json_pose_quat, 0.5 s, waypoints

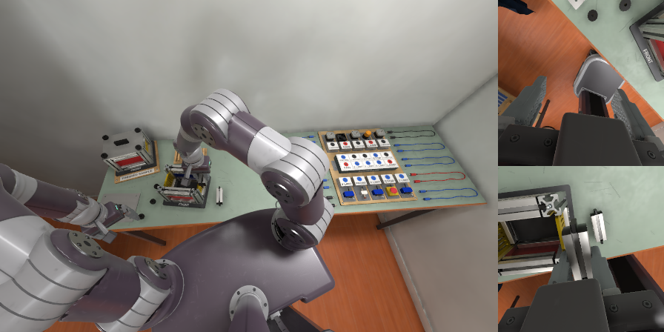R 398 12 187, -1 -1 -100, -40 -92 1, 29. L 310 322 216, 1 1 -100, 25 -97 0, 94. Base. Camera 3 -24 888, 45 -20 -87, -39 -92 0
{"right": {"position": [0.398, 0.012, 0.187], "rotation": [0.005, 0.979, -0.202, -0.006], "gripper": 0.029}, "left": {"position": [0.310, 0.322, 0.216], "rotation": [0.002, -0.992, -0.126, -0.004], "gripper": 0.094}, "base": [0.000, 0.000, 0.000]}

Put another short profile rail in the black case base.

{"right": {"position": [0.421, 0.044, 0.157], "rotation": [0.001, 0.972, -0.235, -0.006], "gripper": 0.020}, "left": {"position": [0.311, 0.322, 0.216]}}
